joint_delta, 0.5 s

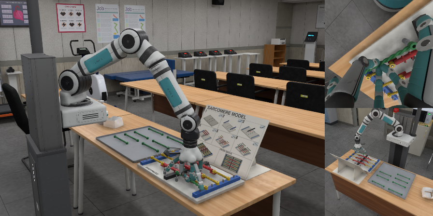R joints 52 53 96 0 31 -58, 398 -437 785, 0 0 -100, 100 9 0, 6, tips 0 -11 145, 109 -35 131, 6 9 145, -6 9 146, -111 -36 130. Torso joints 712. Base. Camera -332 -1441 1404, 50 83 -24, 86 -51 -1

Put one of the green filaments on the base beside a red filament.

R499521494491482502506t500527480i503499498m490480485r512477482l499500500 B500500500
